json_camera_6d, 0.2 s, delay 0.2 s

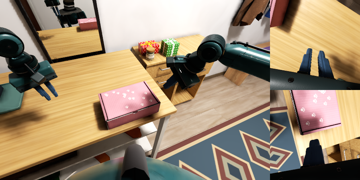R 131 -18 516, -38 47 80, -35 -87 34, 0. L -313 19 472, 5 66 75, -79 48 -37, 15. Base. Head 0 45. Camera 1314, 0 -71 -71
{"right": {"position": [0.131, -0.018, 0.516], "rotation": [-0.854, 0.153, -0.497, -0.353, -0.872, 0.339], "gripper": 0.000}, "left": {"position": [-0.313, 0.019, 0.472], "rotation": [0.606, 0.576, -0.549, -0.794, 0.484, -0.368], "gripper": 0.015}, "base": [0.000, 0.000, 0.000], "head": [-0.001, 0.785]}

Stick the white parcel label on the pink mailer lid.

{"right": {"position": [0.131, -0.018, 0.516], "rotation": [-0.854, 0.153, -0.497, -0.353, -0.872, 0.339], "gripper": 0.000}, "left": {"position": [-0.425, -0.018, 0.497], "rotation": [0.304, 0.789, -0.535, -0.890, 0.034, -0.455], "gripper": 0.021}, "base": [0.000, 0.000, 0.000], "head": [-0.002, 0.785]}
